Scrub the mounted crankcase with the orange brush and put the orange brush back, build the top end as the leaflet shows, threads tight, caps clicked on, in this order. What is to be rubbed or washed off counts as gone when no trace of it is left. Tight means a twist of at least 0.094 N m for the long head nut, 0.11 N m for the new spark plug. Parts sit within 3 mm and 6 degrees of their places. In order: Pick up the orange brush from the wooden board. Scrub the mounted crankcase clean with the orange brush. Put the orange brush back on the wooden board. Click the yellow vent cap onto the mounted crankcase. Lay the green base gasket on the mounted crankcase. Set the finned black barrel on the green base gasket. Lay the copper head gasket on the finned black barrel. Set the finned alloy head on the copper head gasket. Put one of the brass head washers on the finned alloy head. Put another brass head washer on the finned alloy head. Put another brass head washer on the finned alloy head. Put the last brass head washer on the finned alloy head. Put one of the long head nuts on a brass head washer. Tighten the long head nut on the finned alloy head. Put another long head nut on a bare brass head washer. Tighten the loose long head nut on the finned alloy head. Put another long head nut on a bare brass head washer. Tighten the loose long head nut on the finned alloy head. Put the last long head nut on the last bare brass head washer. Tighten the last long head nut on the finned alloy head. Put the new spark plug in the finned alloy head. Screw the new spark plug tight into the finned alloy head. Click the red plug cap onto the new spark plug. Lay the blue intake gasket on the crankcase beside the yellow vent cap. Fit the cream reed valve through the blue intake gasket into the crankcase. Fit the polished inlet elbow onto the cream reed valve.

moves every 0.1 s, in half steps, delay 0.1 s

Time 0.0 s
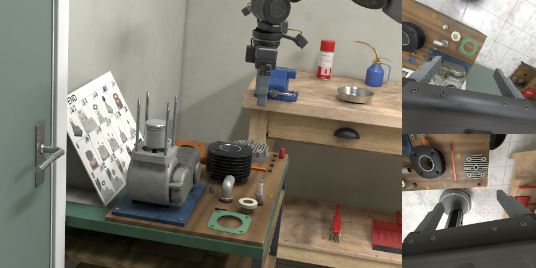C518 R561599756500600500505500600110e617519779 L543600637500600500495500400110e589521594

hold
R500496500 L500496500
R500486500e500486500 L500486500e500486500
R500472500e500472500 L500472500e500472500
R500456500e500458500 L502456499e500458500
R502446499e502452499 L502446499e503452501
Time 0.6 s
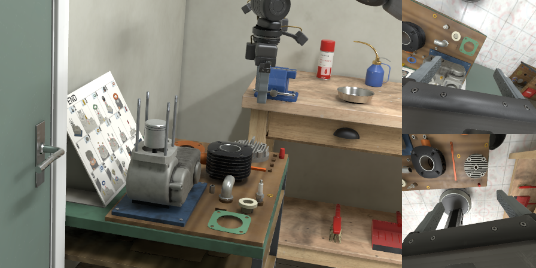C518 R560596756500600500505500600110e617514779 L543596637500600500495500400110e589516594

R502440499e501448497 L502442499e503448501
R502446499e502450499 L500448500e503450501
R500454500e500452500 L500452500e500452500
R500458500e498454501 L500456500e500454500
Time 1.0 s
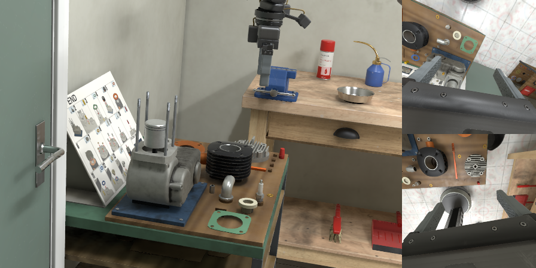C518 R561585756500600500505500600110e618505779 L543586637500600500495500400110e589507595

R500454500e498452501 L500454500e500452500
R499450498e500452500 L500452500e500452500
R502452499e500452500 L500452500e500454500
R502452499e500454500 L502452499e500454500
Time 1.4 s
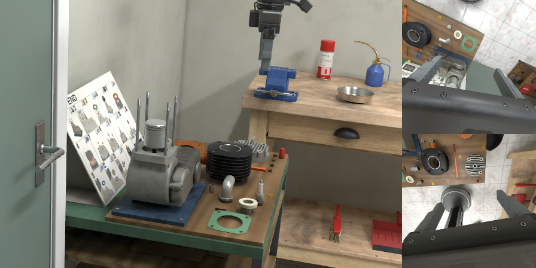C518 R561576756500600500505500600110e618495778 L543576637500600500495500400110e589497595

R502456499e500456500 L502454499e500454500
R500456500e500456500 L500454500e500454500
R500456500e500456500 L500456500e500456500
R500462500e498458501 L500464500e497460499
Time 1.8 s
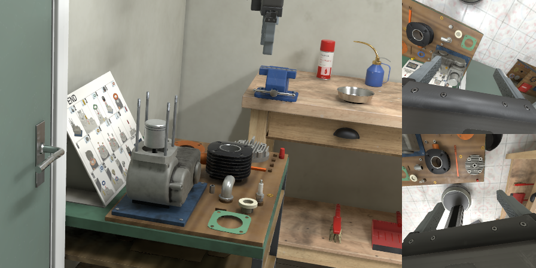C518 R561567756500600500505500600110e618487779 L543567637500600500495500400110e589488595

R500472500e497466503 L500474500e497468497
R500488500 L499488498
hold
hold
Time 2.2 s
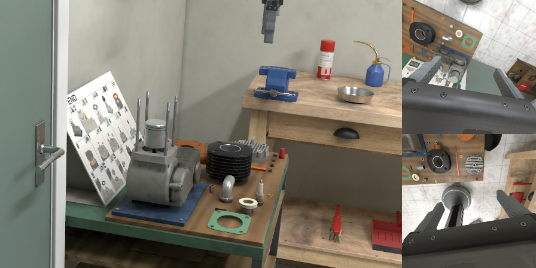C518 R561563756500600500505500600110e617482779 L543563637500600500495500400110e588485594

L500498500
hold
hold
B504500499
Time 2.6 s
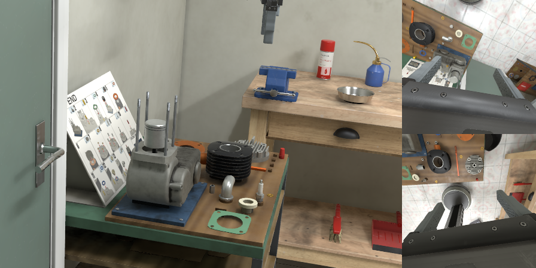C518 R561563756500600500505500600110e617482779 L543563637500600500495500400110e589484594

B514500495
B527500489
B540499484
B550499481
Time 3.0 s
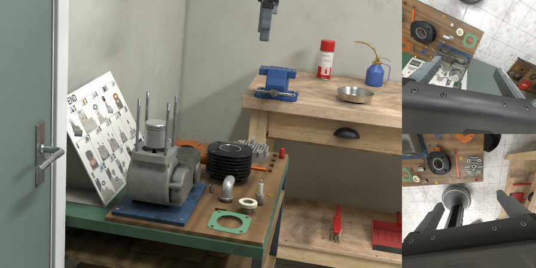C518 R557562758499600500507500600110e611482781 L537562640499600500493500400110e577484598

B557499479
B558499479
L503498501 B558499478
R508496499 L506496500 B552499480
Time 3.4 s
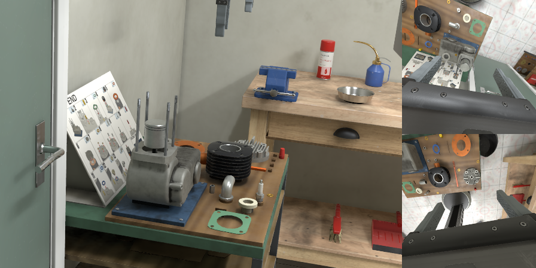C518 R538563769500600500513500599110e595482788 L511564652500600500487500401110e550484607

R506496498 L506496498 B542499484
B531500488
B518500494
B507500501
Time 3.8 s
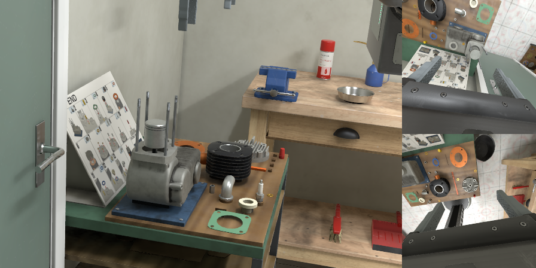C518 R526563777500600500517500599110e586482792 L494564661501600500483500401110e535484613

R511494496 B501500513
B499500529
R502496495 B499500544
R493500492 L495502493 B499500557
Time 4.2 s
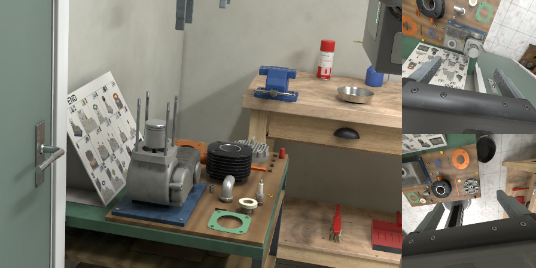C518 R522563771500600500512500599110e577482788 L496563653500600500488500401110e538484605

B500500566
B500500571
R500498496 B500500575
B500500575
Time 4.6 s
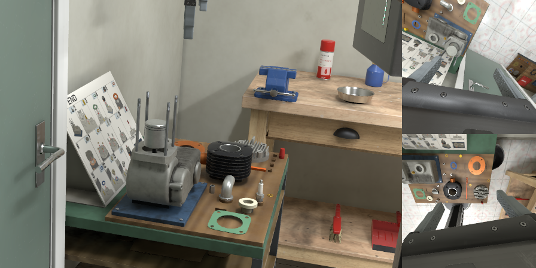C518 R502563744500600500493500600110e553482771 L499564624500600500507500400110e552484585

L506496500 B500500572
B500500565
B500500554
R500502504 B500500542
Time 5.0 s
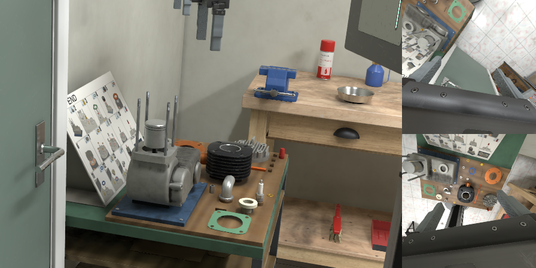C518 R489563713500600500473500596110e534482752 L511563595500600500527500404110e569484568

L500500506 B500500529
L501498508 B500500513
R503498507 L501498508
hold
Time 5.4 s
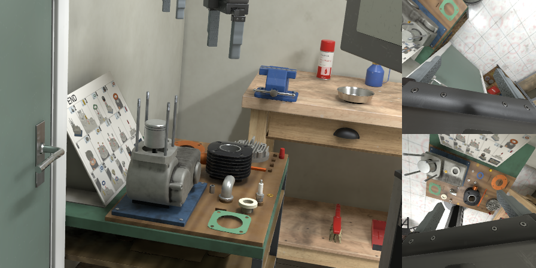C518 R486563702500600500466500594110e529482746 L516563586500600500534500406110e574484564

R500500504
hold
hold
L501500497
